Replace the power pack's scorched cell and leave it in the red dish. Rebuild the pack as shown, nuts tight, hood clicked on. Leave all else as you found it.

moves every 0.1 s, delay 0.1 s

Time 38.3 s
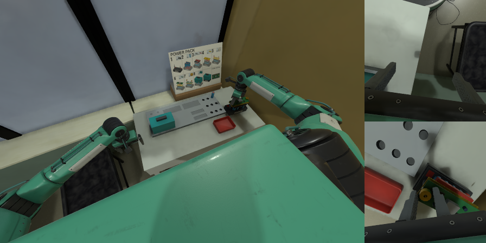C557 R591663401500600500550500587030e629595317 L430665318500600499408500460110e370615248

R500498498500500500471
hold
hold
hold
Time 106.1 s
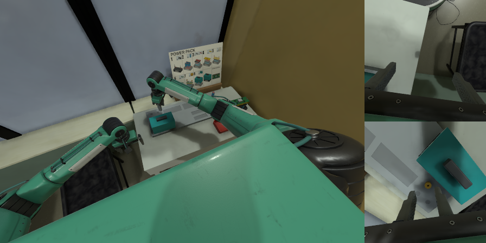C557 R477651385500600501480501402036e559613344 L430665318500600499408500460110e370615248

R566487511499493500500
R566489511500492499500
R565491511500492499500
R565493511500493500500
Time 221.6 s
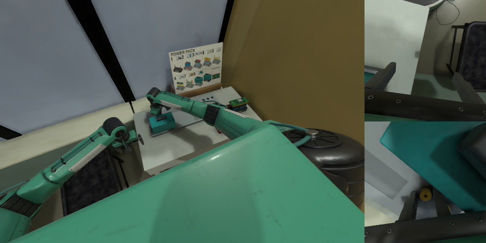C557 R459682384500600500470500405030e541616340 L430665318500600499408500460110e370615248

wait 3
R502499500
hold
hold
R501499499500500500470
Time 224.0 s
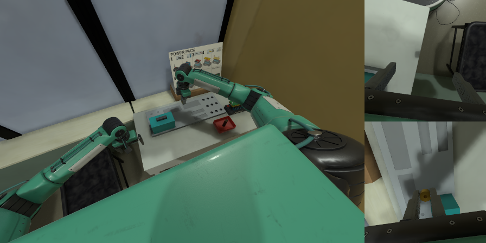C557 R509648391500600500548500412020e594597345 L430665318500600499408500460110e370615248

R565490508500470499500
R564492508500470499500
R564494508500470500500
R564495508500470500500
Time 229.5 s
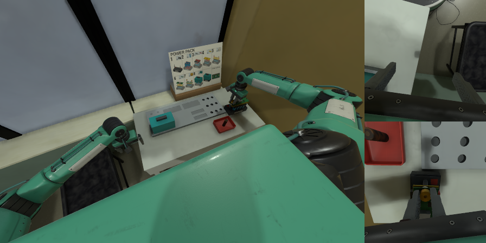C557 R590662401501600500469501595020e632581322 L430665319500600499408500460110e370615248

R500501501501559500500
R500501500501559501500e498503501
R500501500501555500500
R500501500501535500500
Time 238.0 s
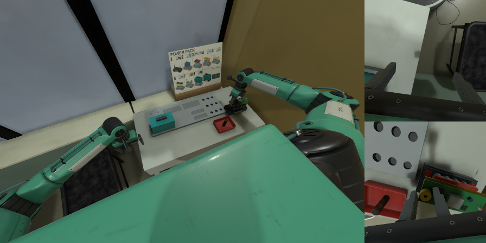C557 R590662401500600499569500572030e632582322 L430665318500600499408500460110e370615248

R500498499500496500500
R500498498500476500500
R500499498500455500500
R501499498500445500500e500495502
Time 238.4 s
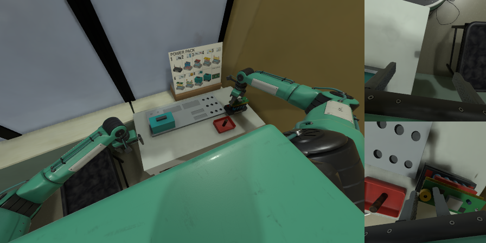C557 R590662401501600499540501591030e632582322 L430665318500600499408500460110e370615248

R501498499500444500500
R500498499500444500500
R499499498500444500500
R499499498500443500500
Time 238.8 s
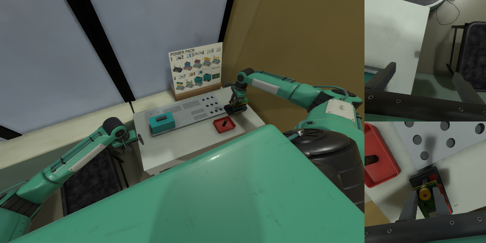C557 R591662401501600500459501591030e632580322 L430665318500600499408500460110e370615248

R499498499500443500500
R500498499500444500500
R500499499500444500500
R500499499500443500500
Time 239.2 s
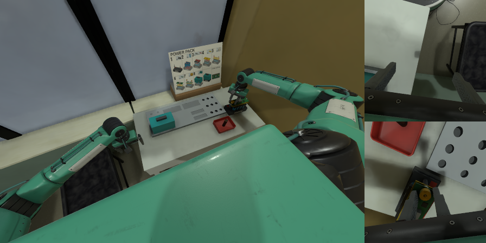C557 R591662401500600500408500540030e633579322 L430665318500600499408500460110e370615248

R500499499500443500500
R500498498500444500500e499497503
R500498498500444500500
R499498499500444500500
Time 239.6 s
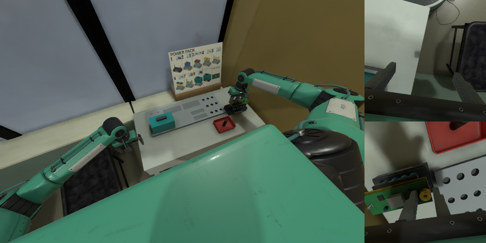C557 R591662401499600500414499448030e633578322 L430665318500600499408500460110e370615248

R499499499500443500500
R499499499501443500500
R500498499501444500500
R500498499500444499500
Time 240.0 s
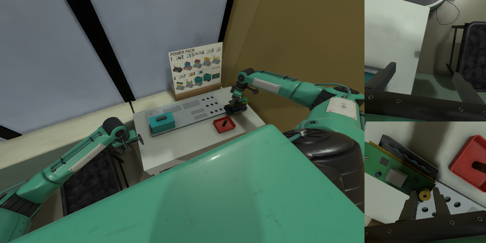C557 R591662401499600500482499402030e633578322 L430665318500600499408500460110e370615248

R500498499500443499500
R499499499500443500500e498498503
R500499498500444500500
R500499499501444500500
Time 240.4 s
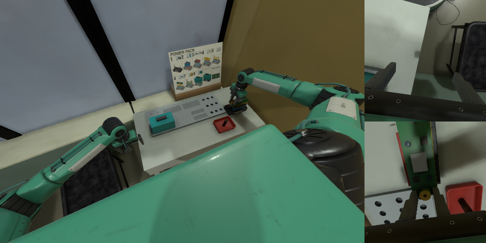C557 R591662401500600499562499421030e633577323 L430665318500600499408500460110e370615248

R499499499501443500500
R499498499500443500500
R499498499500447500500
R500499499500467500500
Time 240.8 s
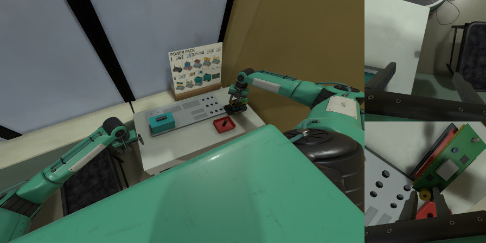C557 R591662401500600499600500492030e632577323 L430665318500600499408500460110e370615248

R500499498
hold
hold
R500498499500500500471
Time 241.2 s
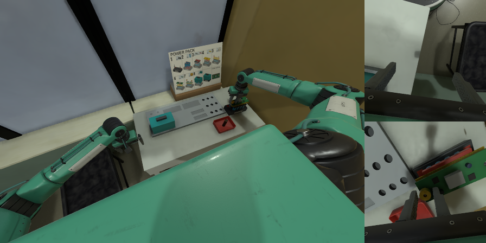C557 R591662401500600499600500503030e632577323 L430665318500600499408500460110e370615248

hold
hold
hold
R500499499500504500500
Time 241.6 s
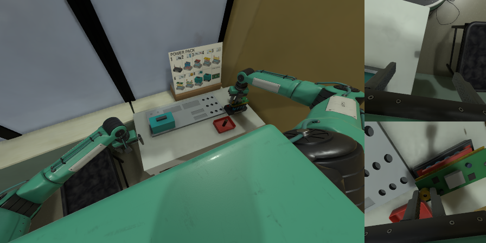C557 R591662401500600499600500502020e632577323 L430665318500600499408500460110e370615248

R499499499500524500500
R499499499500545500500
R499499499500554500500
R499499499501556500500e499499502
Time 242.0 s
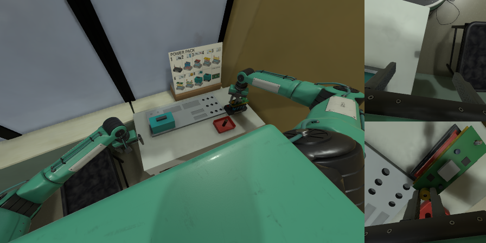C557 R590662401500600499581500441020e632578323 L430665318500600499408500460110e370615248

R500499499501557500500
R500499499500557500500
R500499499500557500500
R500499499500556500500
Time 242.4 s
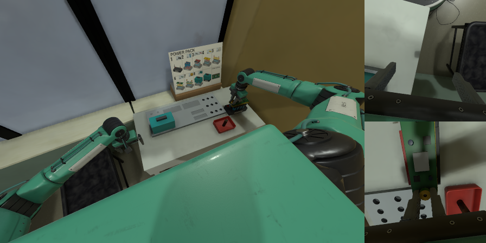C557 R591662401500600500519500402020e633577323 L430665318500600499408500460110e370615248

R500499499500556500500
R500499499500557500500
R500499499500557500500
R500499499500557500500
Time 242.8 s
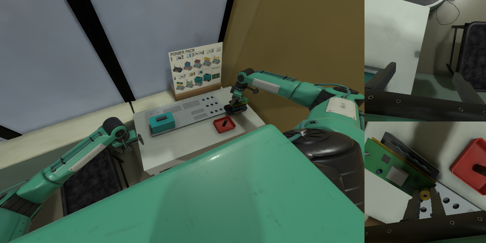C557 R591662401500600500431500427020e633578323 L430665318500600499408500460110e370615248

R500499499500557500500
R500499499500557500500e499500501
R500499498500557500500
R500499498500557500500
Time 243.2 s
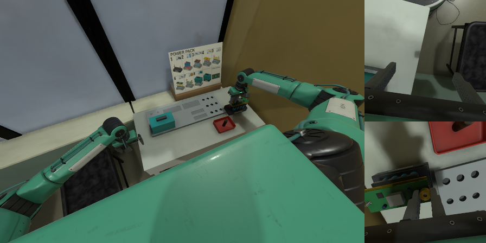C557 R591662401500600500400500493020e633578323 L430665318500600499408500460110e370615248

R500499498500556500500
R499499498500556500500
R499499498500557500500
R499499498500557500500
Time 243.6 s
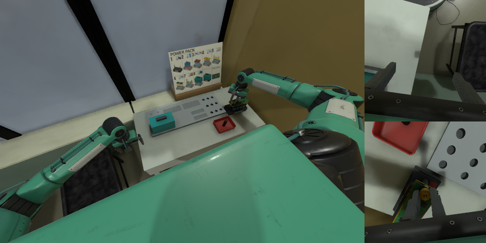C557 R591662401500600500437501577020e632580322 L430665318500600499408500460110e369615248

R499499498500557500500
R499499498500557500500
R499499498500556500500e498501502
R499499499500556500500
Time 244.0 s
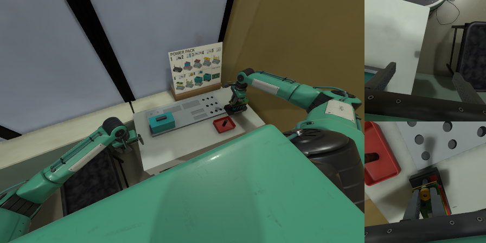C557 R591663401500600499505501600020e632581322 L430665318500600499408500460110e369615248

R499499499500557500500
R499499499500553500500
R499499499500533500500
R499499499500512500500
